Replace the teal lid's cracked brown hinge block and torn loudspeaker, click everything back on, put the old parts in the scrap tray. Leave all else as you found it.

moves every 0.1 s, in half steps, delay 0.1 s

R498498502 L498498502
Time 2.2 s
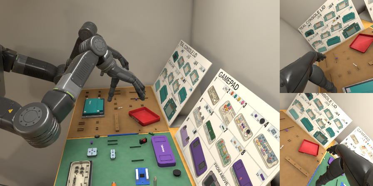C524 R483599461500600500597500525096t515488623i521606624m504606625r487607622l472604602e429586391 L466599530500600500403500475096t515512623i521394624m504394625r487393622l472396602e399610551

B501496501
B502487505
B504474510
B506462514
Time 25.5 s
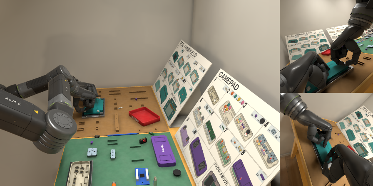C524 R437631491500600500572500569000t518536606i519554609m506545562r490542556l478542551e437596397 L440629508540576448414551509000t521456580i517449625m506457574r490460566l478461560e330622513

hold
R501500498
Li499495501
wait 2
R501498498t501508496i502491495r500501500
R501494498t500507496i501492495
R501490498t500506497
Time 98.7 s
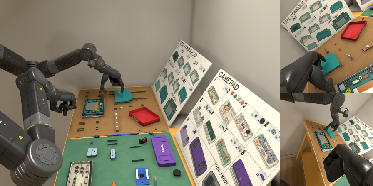C524 R423619468500599516562487577000t521544580i517547624m506543574r490540566l478538560e432603372 L462623529500600500401500488040t516489614i515412625m506456574r490460566l479461559e364601535

R551506592538512497500e481520528 L446520454t501489497i501509489
R551508592538512497500 L469522474t501489499i501510496
R551512589537512498500 L486522488t501491500i501510499
R549516588536510497500 L498512496i502512500
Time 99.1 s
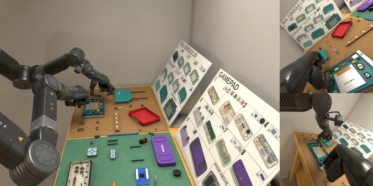C524 R433620487504592538567469567000t521544580i517547624m506543574r490540566l478538560e429607377 L451627520500600500401500488020t517476606i516426608m506456574r490460566l479461559e355606534

R546518582536510497500 Li500505500
R538522569531510497500 L501498498t500497500i500505500
R529526553526508498500 Lt499503499i500502499
R517530533518506498500 Lt500497497i502510496m500500498r500500498l500500498
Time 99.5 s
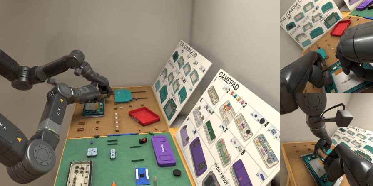C524 R443623504508582557571455554000t521544580i517547624m506543574r490540566l478538560e422612385 L450629520500600500401500488009t518470607i517435608m506456574r490460566l479461559e355606534

R508530513 Lt500499500i500502500m499500500r501500500l500501500
R500526500e487508498 Lm500500501l500500501
R499520497 Lt501498500i500501501m500500501r500500501l500500501
R499514497 Lt501492496i501508496m500500497r500499498l500499498
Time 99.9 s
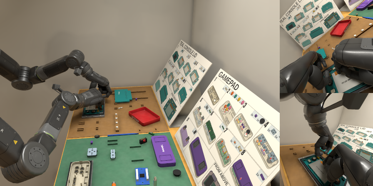C524 R445629509510577563572450549000t521544580i517547624m506543574r490540566l478538560e416615388 L450629520500600500401500488005t517468606i518440607m506456574r491460566l479461559e355606534

R499514497 Lt500499500i500501500m500500499r499500500l501500500
Li499497501m500500501l500500501
R501514498 Li499494503m500500502l500500501
Ri500501500
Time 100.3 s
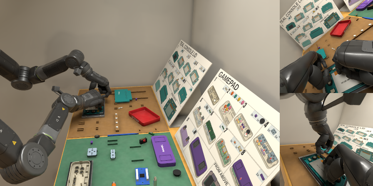C524 R445630509511576564571449548000t521544580i517548624m506543574r490540566l478538560e416616388 L450628520500600500401500489001t518465605i519442607m506456573r490460565l479461559e355606534

hold
Ri500502501
Ri500501500
Ri499502501
L503500499
Ri499503501
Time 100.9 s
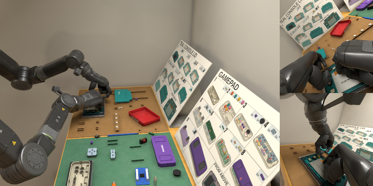C524 R445630509511576564571449548000t521544580i517548624m506543574r490540566l478538560e416616388 L450628520500600500401500488004t517467606i518439608m506456574r490460566l478461559e355606534

Ri500502500
L503498499
hold
Ri500499500
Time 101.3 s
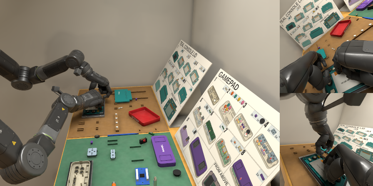C524 R445630509511576564571449548000t521544580i517551625m506543574r490540566l478538560e416616388 L451628520500600500401500488004t517467606i518439608m506456574r490460566l478461559e355606534

Ri500498500
hold
Ri500497499
hold
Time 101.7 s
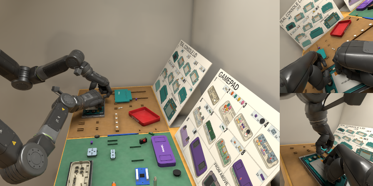C524 R445630509511576564571449548000t521544580i517551625m506543574r490540566l478538560e416616388 L451628520500600500401500488004t517467606i518439608m506456574r490460566l478461559e355606534

Ri500496499
Ri500497499
Ri500496499
Ri500496499
Ri500496499
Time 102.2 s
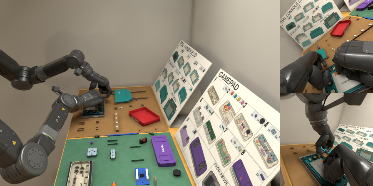C524 R445630509511576564571449548000t521544580i517550625m506543574r490540566l478538560e416616388 L451628520500600500401500488004t517467606i518439608m506456574r490460566l478461559e355606534

Ri500495498
hold
hold
L500508500
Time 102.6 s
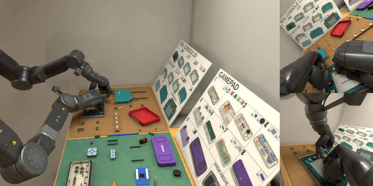C524 R445630509511576564571449548000t521544580i517550625m506543574r490540566l478538560e416616388 L451628520500600500401500488004t517467606i518439608m506456574r490460566l478461559e355606534

Ri500496499 L500516500
L500522500
L503516499
Ri501493498 L504512498
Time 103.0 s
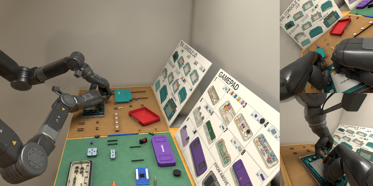C524 R445630509511576564571449548000t521544580i517550625m506543574r490540566l478538560e416616388 L450631520500600500401500488004t517467606i518439608m506456574r490460566l478461559e354607533

L501508498
hold
hold
hold
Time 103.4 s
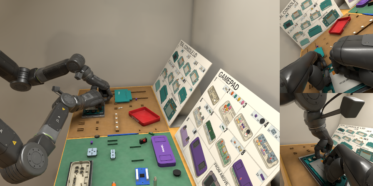C524 R445630509511576564571449548000t521544580i517548625m506543574r490540566l478538560e416616388 L451633520500600500401500489004t518467606i518439608m506456574r490460566l478461559e354608533

Lt500495500i500505500
hold
Li501505500
Ri500496499 Lt500502500i501505500
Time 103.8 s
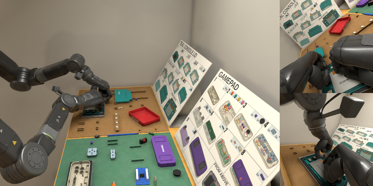C524 R445630509511576564571449548000t521544580i517548625m506543574r490540566l478538560e416616388 L451633520500600500401500489000t517465606i518442608m506456574r490460566l478461559e354608533

Li500501499
R501514496i501495498 Lt500499498i500503497m500500499r500500499
Lt501495497i501505496m500500497r500500497l501500497
Ri501494498 L501500498t501494497i501506497
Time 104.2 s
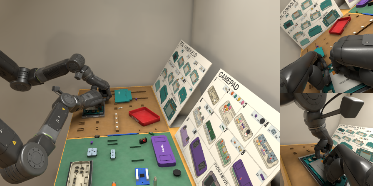C524 R445630509511576564571449548000t521544580i517549625m506543574r490540566l478538560e416616388 L451633520500600500401500488000t517466606i519444608m506456574r490460566l478461559e354608533

Ri501493497 Li501506497m500500497r500500497
Lt500493497i501507496m500500497r500500497l501500498
Lt501493497m500500497l501500498
Ri500495498 Lm500500497r500500497l500500498
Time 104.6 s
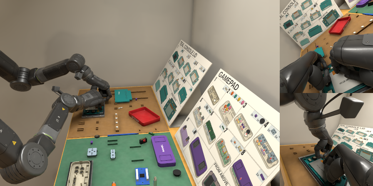C524 R445630509511576565571449548000t521544580i517549625m506543574r490540566l478538560e416616388 L451633520500600500401500488000t517465606i519444608m506456570r490460562l479460556e354608533

Lm500500497r500499497l500500498
hold
Lm500500497r500499497l500499498
hold
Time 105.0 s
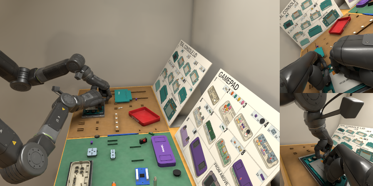C524 R445630509511576565571449548000t521544580i517549625m506543574r490540566l478538560e416616388 L451633520500600500401500488000t517465606i519444608m506456566r490460559l479460554e354608533

L501498498
Ri501494498 L501496498m500499498r500499499l500499499
L501492498
Ri501493497 L501490498
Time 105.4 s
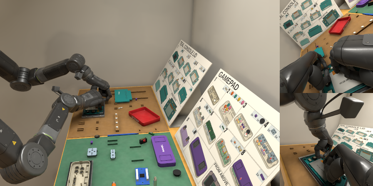C524 R445630509511576565571449548000t521544580i517549625m506543574r490540566l478538560e416616388 L451633520500600500401500488000t517465606i519444608m506456564r490459557l478459552e354608533

Ri501491497 L500488500r500498499l500499499
Ri502490496 L500490500
L501488498
L501488498
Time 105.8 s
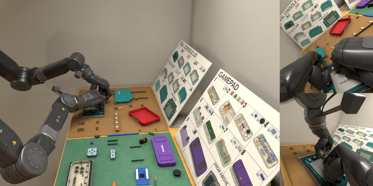C524 R445630509511576565571449548000t521544580i517549625m506543574r490540566l478538560e416616388 L451631520500600500401500488000t518465606i519444607m506455563r490457556l478458551e354607533

Ri501490496 L501488498
Ri501490496
hold
Ri501491496
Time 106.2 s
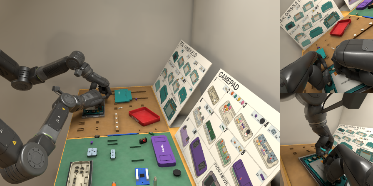C524 R445630509511576565571449548000t521544580i517548624m506543574r490540566l478538560e416616388 L451630520500600500401500489000t518465607i519444607m506455563r490457556l478458551e355607534

hold
hold
hold
R499500494
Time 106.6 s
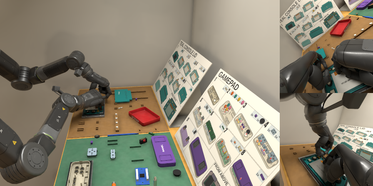C524 R445630509511576565571449548000t521544580i517548624m506543574r490540566l478538560e416616388 L451630520500600500401500488000t518465607i519444607m506455563r490457556l478458551e355607534

R498482492
R496462481488502504500
R490450464479504505500i500501501 L498498496
R482456440471506507500i499507503 L486494488
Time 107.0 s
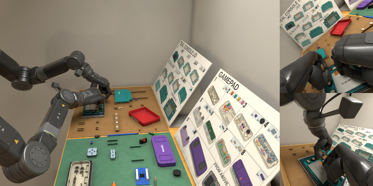C524 R445625507510579560573453550000t521544580i519540621m506543574r490540566l478538560e418615388 L451630520500600500401500488000t518465607i519444607m506455563r490457556l478458551e355607534

R476470424466506508500i499507503e536476478 L473492479
R474480413460506509500 L457494467
R473484412459506511500i499502501 L451502462
R473488412459506511500 L459510468
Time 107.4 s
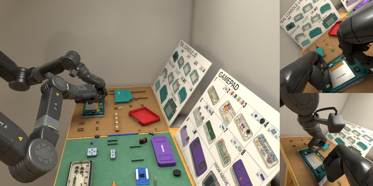C524 R440621492508591540577469555000t521544580i518547624m506543574r490540566l478538560e425610384 L445629516500600500401500489000t518465607i519444607m506455563r490457556l478458551e352608534

R476490414460506509500 L476516482
R478492418461506508500 L489514491
R480494426466506508500 L498510496t500492496i501506498
R484498438471506507500e514488500
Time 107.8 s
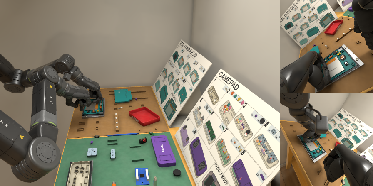C524 R435619475504599516581488558000t521544580i517547624m506543574r490540566l478538560e428608382 L441632513500600500401500488000t518465607i519444607m506455563r490457556l478458551e346610533

R487498451477506506500
R492498466482504505500
R494498477488502504500
hold
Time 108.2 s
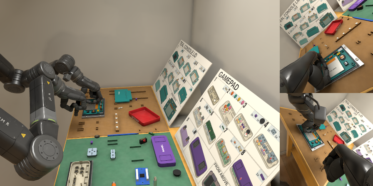C524 R433619466500600502583499556000t521544580i517547624m506543574r490540566l478538560e430606382 L441632512500600500401500488000t517465606i519444608m506455563r490457556l478458551e346610532

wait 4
Lt501496498i501504498
Lt500499500i500501500
Lt500501500i500499500
Lt500502500i500498500
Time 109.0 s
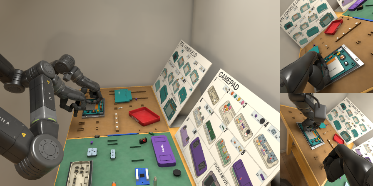C524 R433619465500600500583500556000t521544580i517547624m506543574r490540566l478538560e430606382 L441632513500600500401500488000t517465606i519444608m506455563r490457556l478458551e346610532

R499498497 Lt500503500i500497500
Lt500502500i499495500m500501503r500502502l501501502
Lt501500500i499497500m500501507r500501504l500501502
Lt500499500m500501509r500502507l501502505
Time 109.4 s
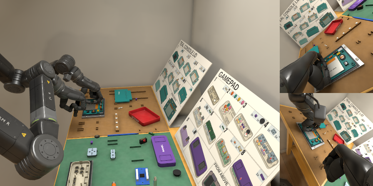C524 R433619465500600500583500556000t521544580i517547624m506543574r490540566l478538560e430606382 L441632513500600500401500488004t517467606i518441608m506456563r490457556l478458551e346610532

Ll501503504
Lm500500502r500500504l501502505
Lm500500502r500500502l500501504
Lm500500502r500500502
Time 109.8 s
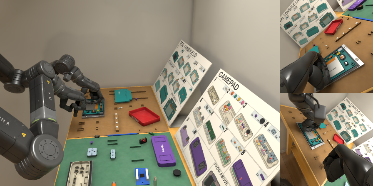C524 R433619465500600500583500556000t521544580i517547624m506543574r490540566l478538560e430606382 L441632513500600500401500488004t517467606i518439608m507457572r490459563l479461556e346610532

hold
Lm500500502r500500502
Lr500501501
L498498499r500501501
hold
hold
L499498497
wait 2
L499486497500502500500t500506501i499495499
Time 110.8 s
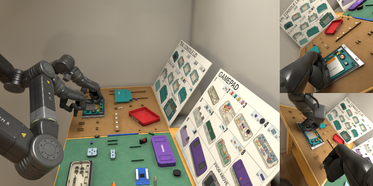C524 R433619465500600500583500556000t521544580i517547624m506543574r490540566l478538560e430606382 L441632513500600500401500488004t517467606i518439608m507457574r490460566l478461559e346610532

L500474500500506500500t500507500i499493499
L503474502500518500500
L505482503500528500500
L508490506500536500500
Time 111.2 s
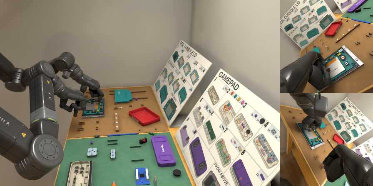C524 R433619465500600500583500556000t521544580i517547624m506543574r490540566l478538560e430606382 L441629513500600500400500494013t517473606i517433607m507457574r490460566l478461559e347608534

L510492507500540500500
L513494506498542499500
L513494506498542499500
L512496508500542500500
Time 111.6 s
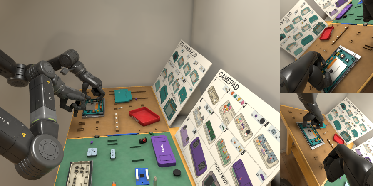C524 R433619465500600500583500556000t521544580i517547624m506543574r490540566l478538560e430606382 L443628514500600500402500519014t517473606i517432607m507457574r490460566l478461559e348604539

L512496508500542500500
L512496508500542500500
L513496506500542500500
L512498508500542500500
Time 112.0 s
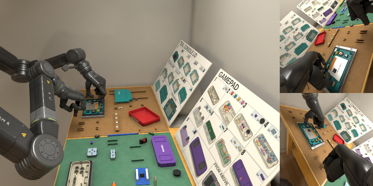C524 R433619465500600500583500556000t521544580i517547624m506543574r490540566l478538560e430606382 L445627516500600500412500547014t517473606i517432607m507457574r490460566l478461559e352600542

L513498506498542499500
L512498508500542500500
L513498506500542500500
L512498508500542500500
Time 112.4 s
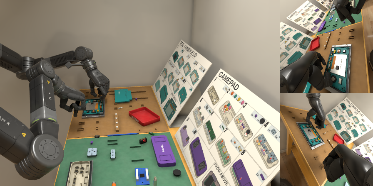C524 R433619465500600500583500556000t521544580i517547624m506543574r490540566l478538560e430606382 L448627518500600500428500570014t517473606i517432607m507457574r490460566l478461559e358597543

L511500505500542500500
L510500507501540498500
L509500504501538498500
L507500504500532500500
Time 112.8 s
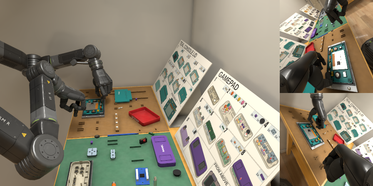C524 R433619465500600500583500556000t521544580i517547624m506543574r490540566l478538560e430606382 L450628519500600500451500587014t517473606i517432607m507457574r490460566l478461559e366593542

L505502503500526500500
L502504501500516500500
L501508498502508501500
hold
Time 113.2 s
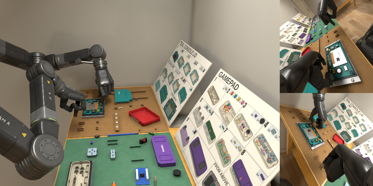C524 R433619465500600500583500556000t521544580i517547624m506543574r490540566l478538560e430606382 L451628520500600499467501594014t517473606i517432607m507457574r490460566l478461559e371591540

hold
hold
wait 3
L497506498
L497514498
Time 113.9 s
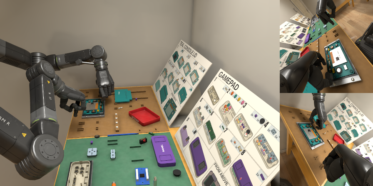C524 R433619465500600500583500556000t521544580i517547624m506543574r490540566l478538560e430606382 L452629520499600500468500595014t517473606i517432607m507457574r490460566l478461559e372591540

L497518498
L499516497
L499512497
L498506496
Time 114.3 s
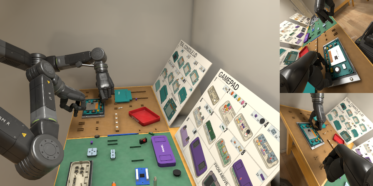C524 R433619465500600500583500556000t521544580i517547624m506543574r490540566l478538560e430606382 L451633520499600500468500595014t517473606i517432607m507457574r490460566l478461559e372592539

hold
L497500498i500500501
L498500499
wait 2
L498500499501500498500t500495500i500504501
hold
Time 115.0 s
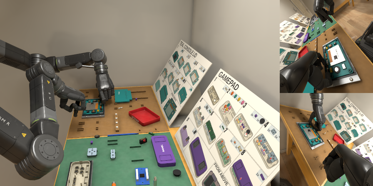C524 R433619465500600500583500556000t521544580i517547624m506543574r490540566l478538560e430606382 L451634520500600500468500595014t517473606i517433607m507457574r490460566l478461559e372592539

L498500499500500500500i500505500
Li500505500
Lt500503500i501505500
Lt500503500i500501500
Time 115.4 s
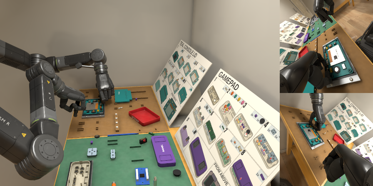C524 R433619465500600500583500556000t521544580i517547624m506543574r490540566l478538560e430606382 L451633520500600500468500595007t517469606i518438608m507457574r490460566l478461559e371593539

L498502499t500499499i500501499m500500499r500500499l501500499
Lt500496498i500503498m500500497r500500497l501499497
hold
Lt501496499i501505499m500500497r500500497
